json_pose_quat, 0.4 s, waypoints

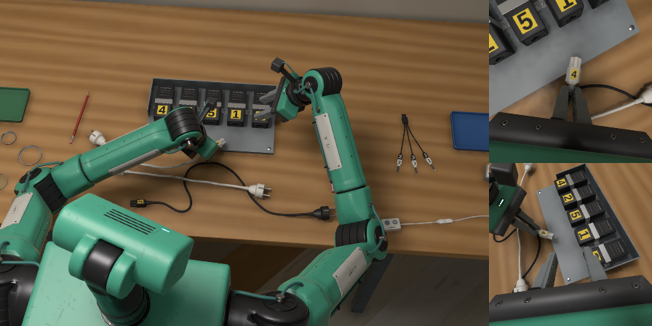R 694 -159 156, 10 65 -75, 99 -14 1, 42. L 610 -29 53, 27 -19 -94, -58 -82 0, 8. Camera -243 -230 1539, 49 6 -87, 13 -99 1
{"right": {"position": [0.694, -0.159, 0.156], "rotation": [0.227, -0.707, -0.614, -0.267], "gripper": 0.042}, "left": {"position": [0.610, -0.029, 0.053], "rotation": [0.051, 0.939, -0.300, 0.159], "gripper": 0.008}}

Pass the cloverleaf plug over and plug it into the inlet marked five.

{"right": {"position": [0.694, -0.158, 0.156], "rotation": [0.226, -0.707, -0.614, -0.267]}, "left": {"position": [0.622, -0.026, 0.043], "rotation": [0.015, 0.976, -0.111, 0.189], "gripper": 0.000}}
